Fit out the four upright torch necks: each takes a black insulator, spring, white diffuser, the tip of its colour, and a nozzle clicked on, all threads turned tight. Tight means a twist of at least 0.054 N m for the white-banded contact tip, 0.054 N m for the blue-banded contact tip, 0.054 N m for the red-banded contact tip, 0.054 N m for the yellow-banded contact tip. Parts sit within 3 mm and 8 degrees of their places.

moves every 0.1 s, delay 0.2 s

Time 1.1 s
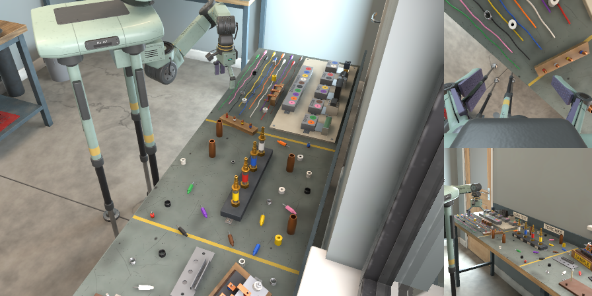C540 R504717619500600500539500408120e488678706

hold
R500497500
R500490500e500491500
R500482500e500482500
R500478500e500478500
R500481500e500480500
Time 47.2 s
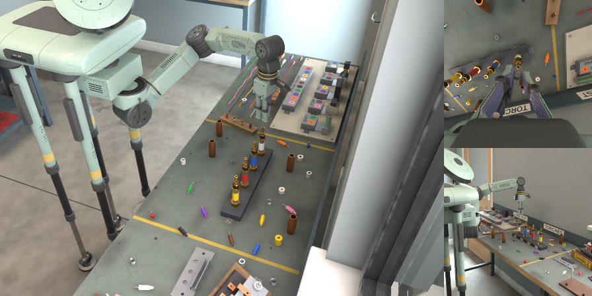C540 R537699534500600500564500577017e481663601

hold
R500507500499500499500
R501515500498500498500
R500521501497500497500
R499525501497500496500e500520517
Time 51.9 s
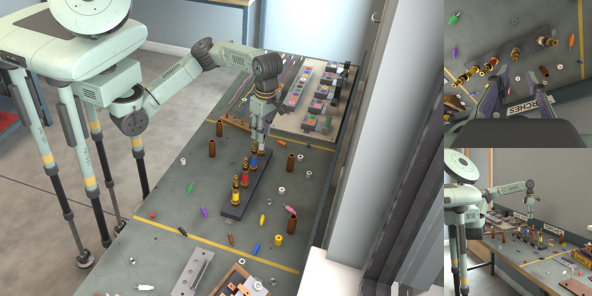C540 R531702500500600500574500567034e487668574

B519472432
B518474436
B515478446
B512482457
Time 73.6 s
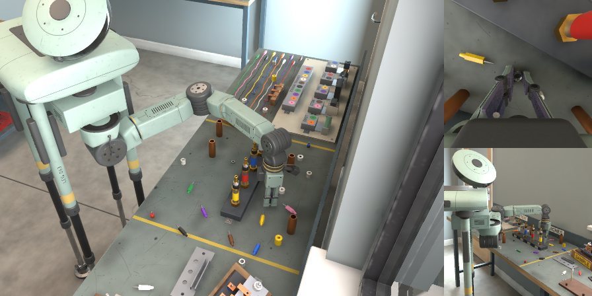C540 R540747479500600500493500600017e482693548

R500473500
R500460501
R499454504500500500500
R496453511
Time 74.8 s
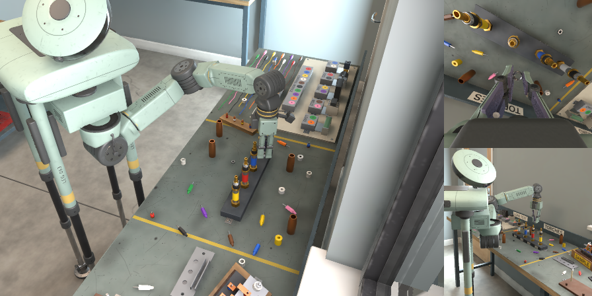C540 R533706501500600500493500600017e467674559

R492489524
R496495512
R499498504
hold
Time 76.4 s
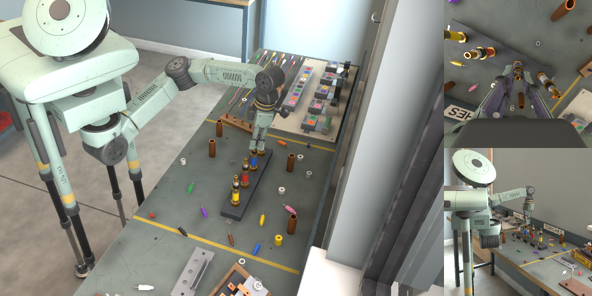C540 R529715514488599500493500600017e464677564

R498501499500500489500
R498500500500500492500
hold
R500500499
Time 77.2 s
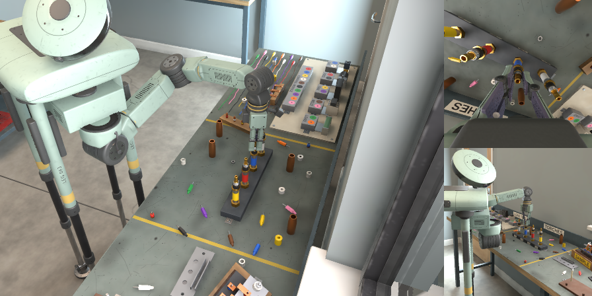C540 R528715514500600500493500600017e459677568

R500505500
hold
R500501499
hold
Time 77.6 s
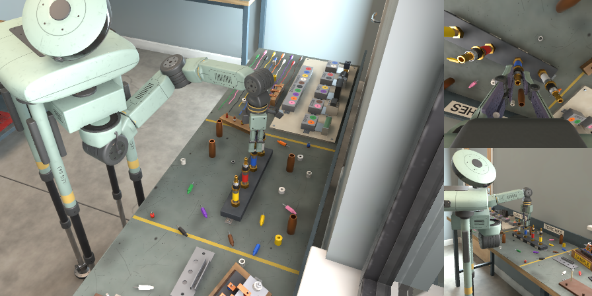C540 R528717514500600500493500600017e459677568

hold
R500501500500500500510
R500501500500500500507
hold
R500500500
R500495500500500500510
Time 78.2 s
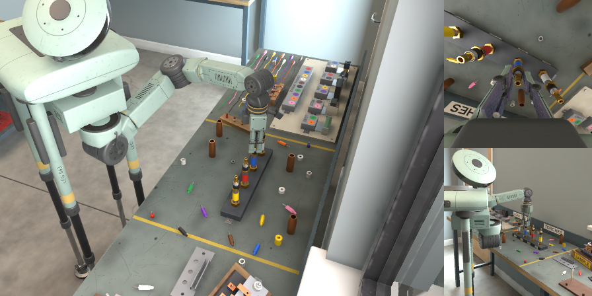C540 R528717514500600500493500600024e460677568

R500487500
R500478500
R500471500
R500472500e503494493
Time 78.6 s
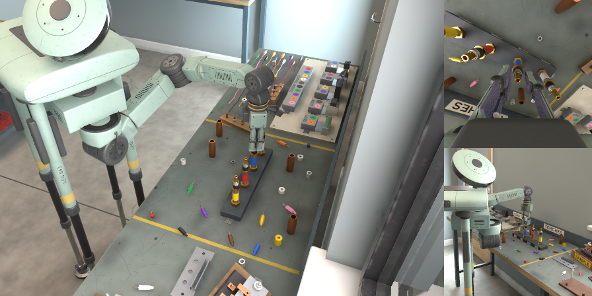C540 R528712514500600500493500600034e459675567

R500478500e505501495
R500487500e505503497
R500494500e503502499
hold
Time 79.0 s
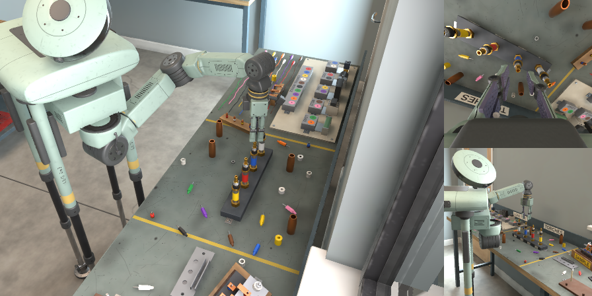C540 R528702514500600500493500600034e461674565

hold
hold
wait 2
Re504507500
Re506513501
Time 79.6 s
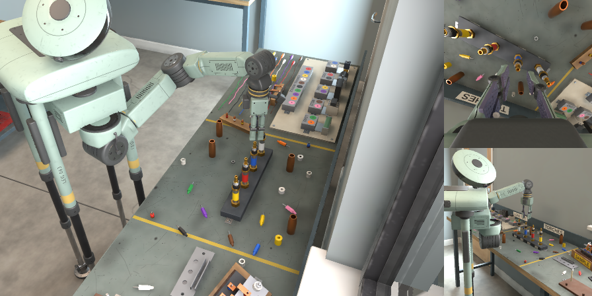C540 R528702514500600500493500600034e461674565

hold
hold
hold
B500501502
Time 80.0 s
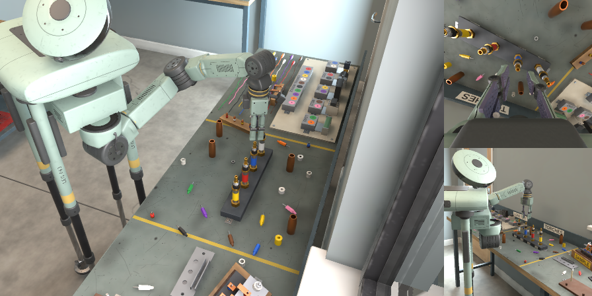C540 R528702514500600500493500600034e463677565

B499504507
B498509516
B497515527
B496520537
B494524545
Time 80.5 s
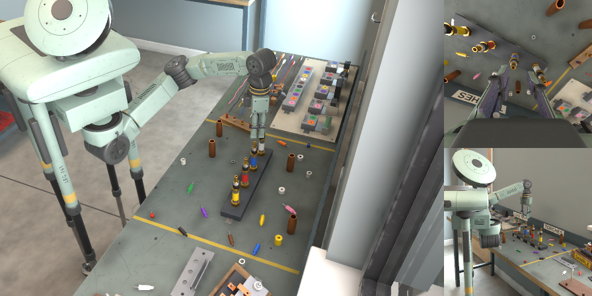C540 R531702524500600500488500599034e464677572

R500500500 B493529554
B492532560
B492535565
B491538571
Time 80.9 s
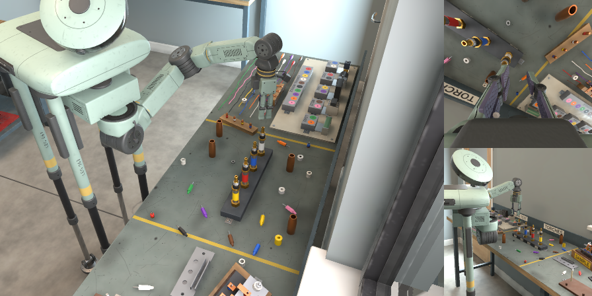C540 R540702560500600500473500596034e466677597

B490540575
B489541577
B489542579
B489542579
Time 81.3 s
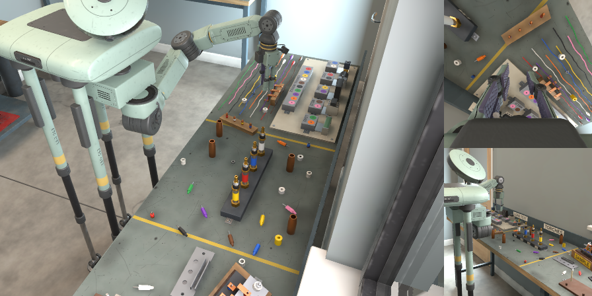C540 R542702612500600500453500588034e461677632

B489541577
B489540574
B491537569
B492535565
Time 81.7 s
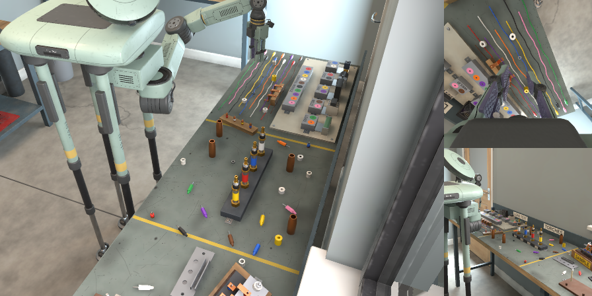C540 R531702667500600499434500575034e448677668

B492531560
B493528553
B494524545
B496519535
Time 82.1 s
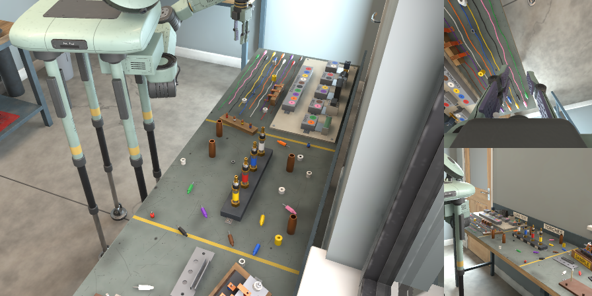C540 R516702702500600499422500563034e432677692

B497514526
B499508516
hold
hold
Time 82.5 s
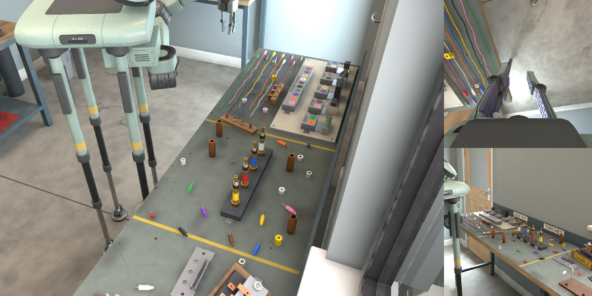C540 R504702723500600499417500555034e424677703

hold
hold
hold
R508504499500502500500e504494498
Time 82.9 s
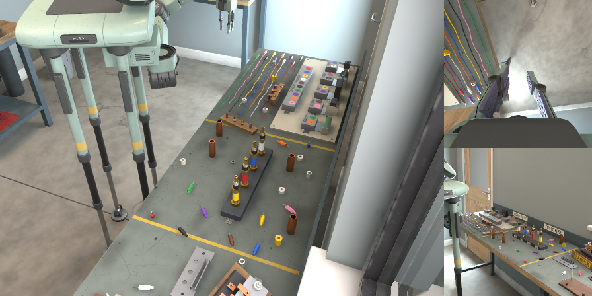C540 R504702723500600500416500555034e424677702

R517508499500506500500e509490497
R525512499500516500500
R530516499500527500500
R534518499500536500500
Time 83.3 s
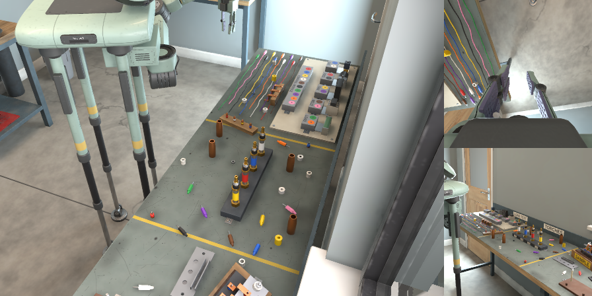C540 R510705723500600500423500564034e428675702

R534518499500540499500e528507503
R534518499500543499500e527502500
R534517499501544499500
R534517499501543499500
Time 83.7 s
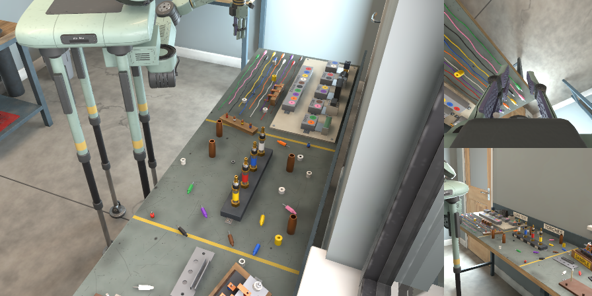C540 R525713723500600499471501596034e441679704

R535518499500543499500
R534518499500543500500
R534518499500543500500
R534518499501542499500
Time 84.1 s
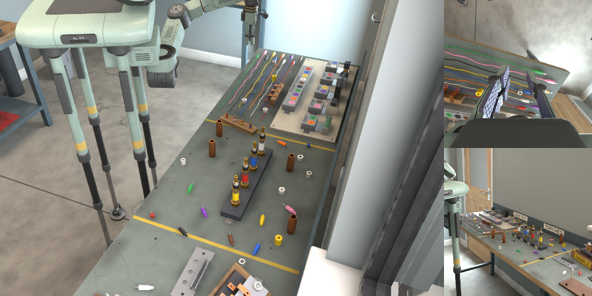C540 R540720722499600499534501594034e455684704

R535518499501543499500
R534518499500543499500
R533518499500542499500
R531518499501541499500
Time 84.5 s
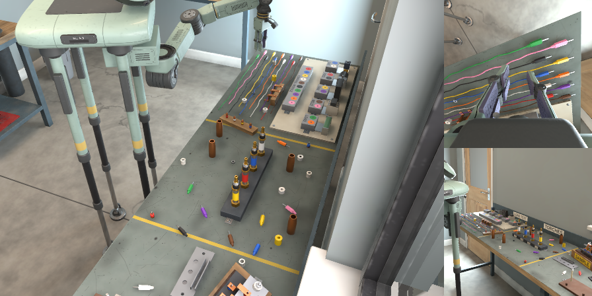C540 R553727722499600500579501562034e470689701

R528518499501539499500
R520517499501529500500
R512513500500517500500
R506507500500508499500
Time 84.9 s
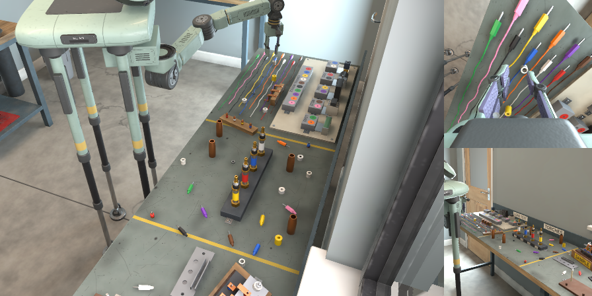C540 R565735722500600500600500509034e482693696

hold
hold
hold
R500508499
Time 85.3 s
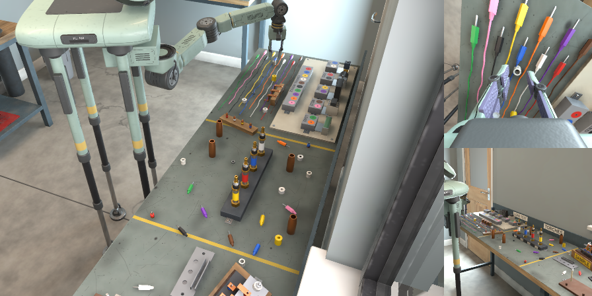C540 R568738722500600500600500498034e483694696

R499515499
R499518500
R500515500500500500478
R500509499
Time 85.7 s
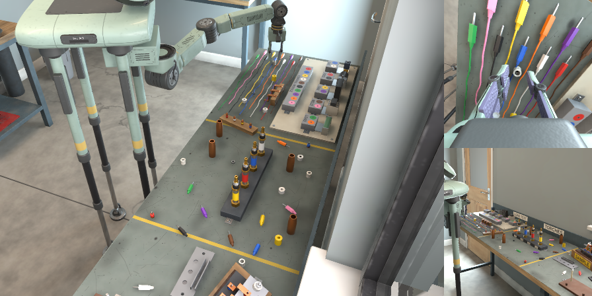C540 R567742722500600500600500498034e482696697

R500505500
hold
hold
hold
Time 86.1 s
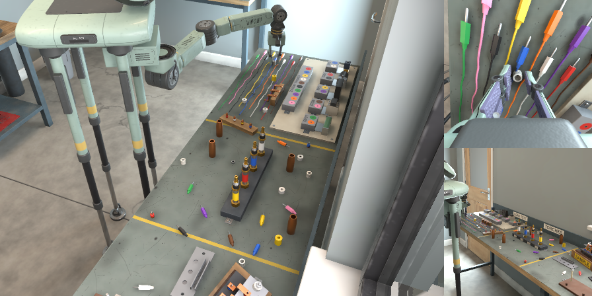C540 R567746722500600500600500498016e481698697

hold
R500500500500500500495
hold
hold
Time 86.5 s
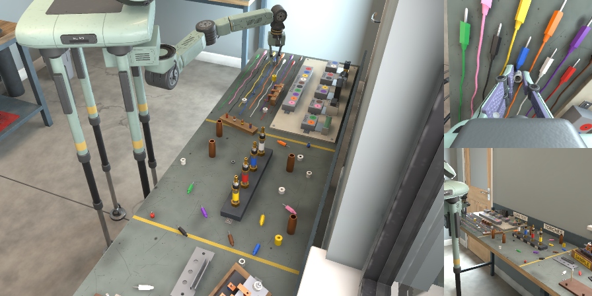C540 R567746722500600500600500498016e481698697

R500485500
R499469499
R498456493
R497454485
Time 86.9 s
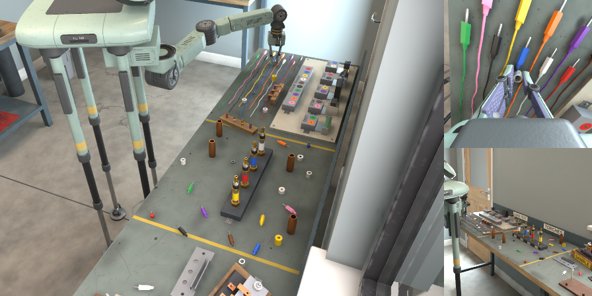C540 R567742722500600500600500498016e482695696

R494465470
R492478456
R490488448e483485505
R489492446e485485503
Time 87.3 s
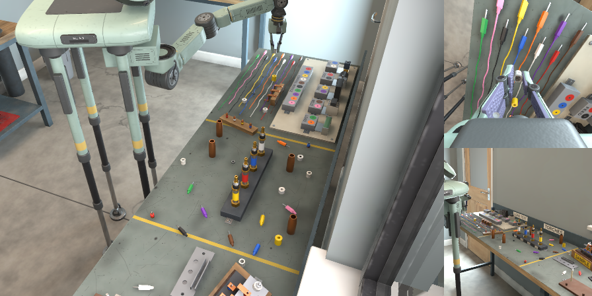C540 R566725712501600500600499498016e479687696

R488494444e489489502
R489494445
R490493446
R489493445
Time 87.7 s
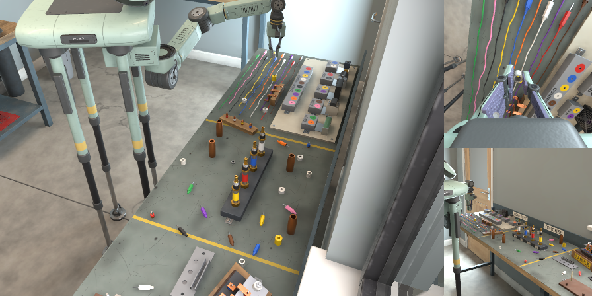C540 R561721689501600501600499498016e473681697

R489493445
R489493444
R490493445
R490493446
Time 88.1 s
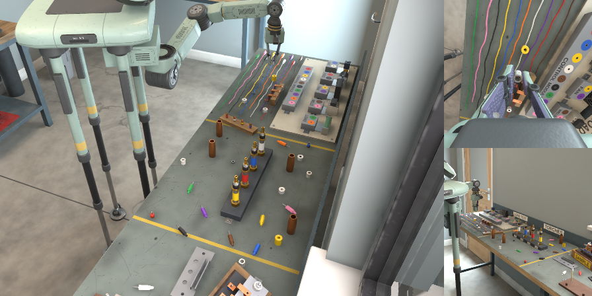C540 R557718665500600501600500498016e474678695

R490493445
R490493444e518496488
R490493447e520497486
R489494447
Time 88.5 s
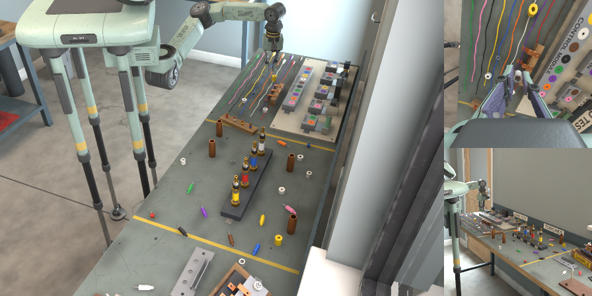C540 R552715642500600500600500498016e480674690

R489493446
R490493446
R489493445
R489493445e523492473
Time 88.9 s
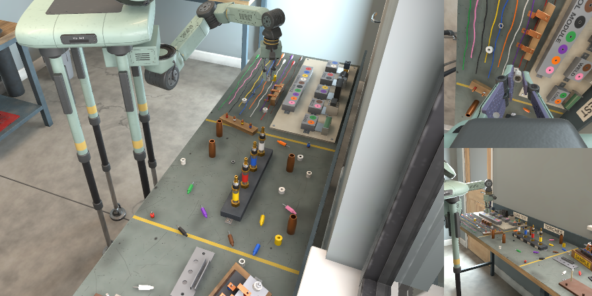C540 R548712619500600500600500498016e489670682

R490492446e526497471
R490493447e530505469
R489493445e529503465
R489493445
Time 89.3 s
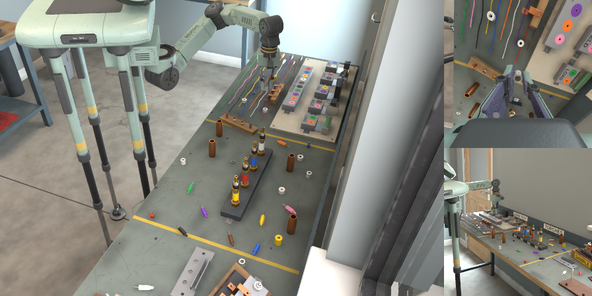C540 R544709595500600500600500498016e500668669

R489493446
R489493446e522502457
R490493446e522506455
R490494446
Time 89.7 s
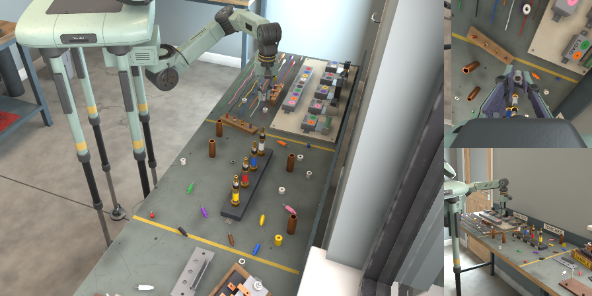C540 R538705569500600500600500498016e510667652

R489492447
R489492446
R490493446
R490493447
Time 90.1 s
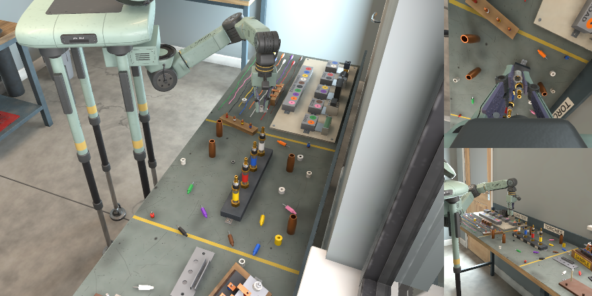C540 R535702548500600500600500498016e515665630

R489493446
R490493447
R492495456
R494496469
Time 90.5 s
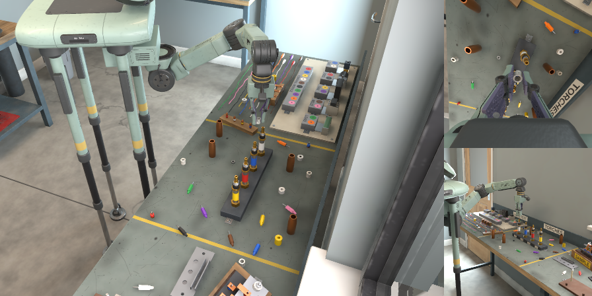C540 R530700525500600500600500498016e514664608

R497498485
R499499495
R501500500
hold
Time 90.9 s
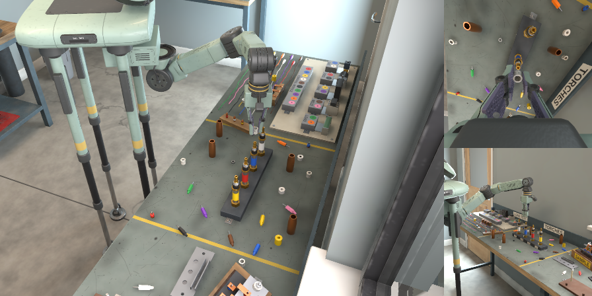C540 R528698514500600500600500498016e513664599

hold
hold
R501508502496500500500
R501517503491500500500e514515524
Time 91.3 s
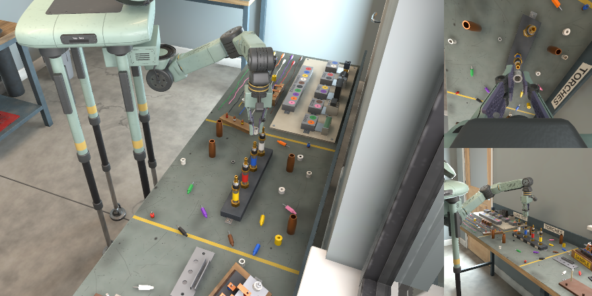C540 R528698514500600499600500498016e513664599

R501521504489500501500e519525527
R500520503490500501500e516524526
R499514501494500501500
R499509500
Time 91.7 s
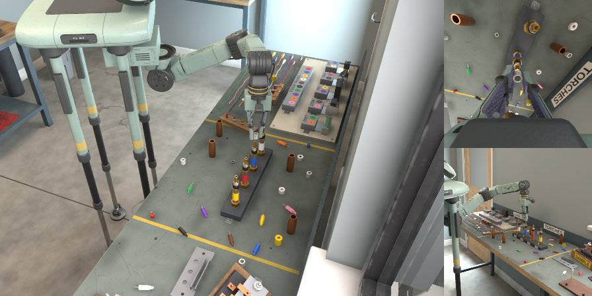C540 R529707515500599485600500498016e519672610

R500504497
R500502496503500500500
R500502496510500499500
R500502497514500499500
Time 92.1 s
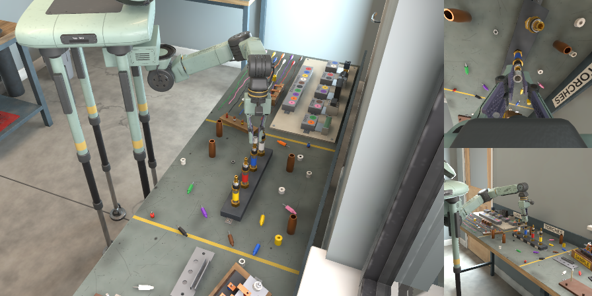C540 R528709515499599488600501498016e519673609

R500501498510500499500
hold
hold
R500500500
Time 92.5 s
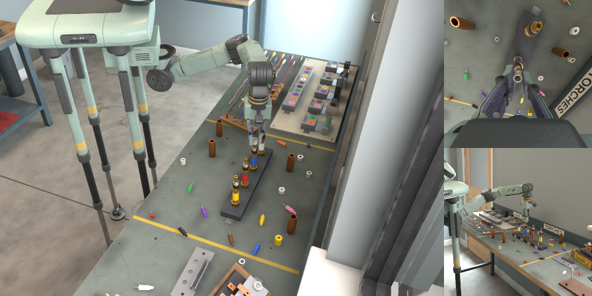C540 R528709514500600500600500498016e517671600

R500501500
R500504500
R500507501
R500508501
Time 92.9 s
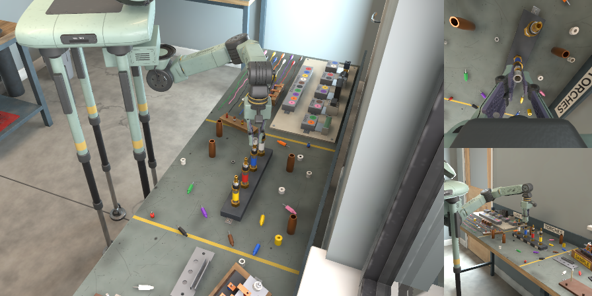C540 R528710514500600500600500498016e517671601

R500508500
R500506500
R501503500
hold
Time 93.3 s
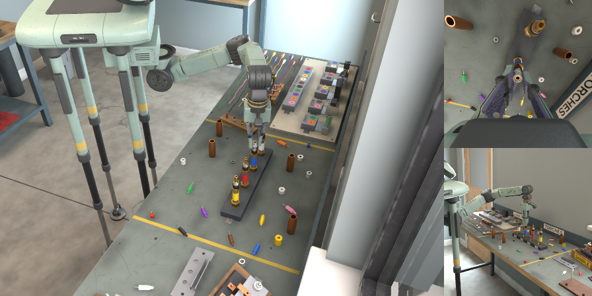C540 R528713514500600500600500498016e518673602

R500501500
hold
hold
R500500500500500500510
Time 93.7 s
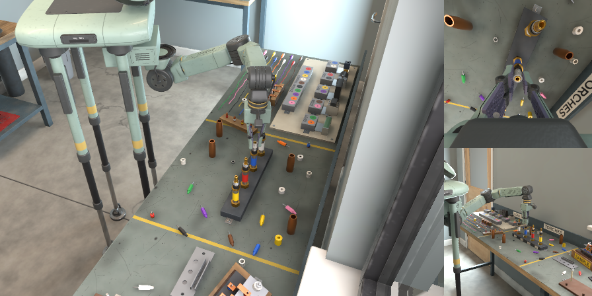C540 R528713514500600500600500498016e518673602

R500500500500500500508
hold
hold
R500497500500500500510
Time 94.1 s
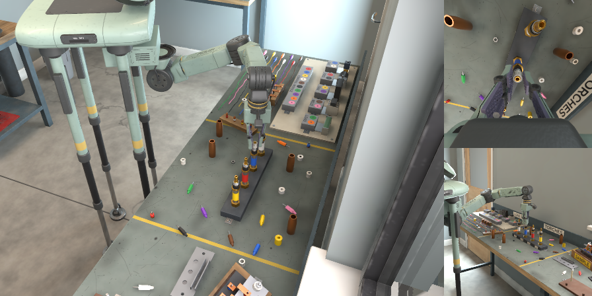C540 R528713514500600500600500498024e518673602

R500486500
R499472500500499500500
R492463502500496500500
R483465504500492500500
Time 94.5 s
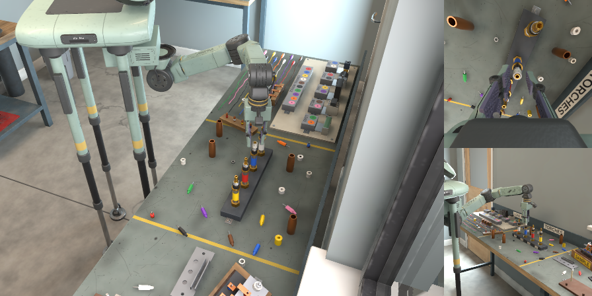C540 R528707514500600500600500499034e517670601

R471486506500490500500
R460511509501489500500
R456526510501489500500e509511513
R455529510500489501500e510515510
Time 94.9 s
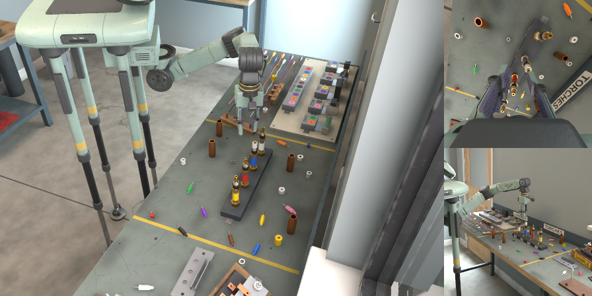C540 R514702517501600500599499515034e514665604

R455530510500488501500e507510509
R456528510500488501500e506511504
R455528510500488501500e508517499
R456529510500489501500e505513497
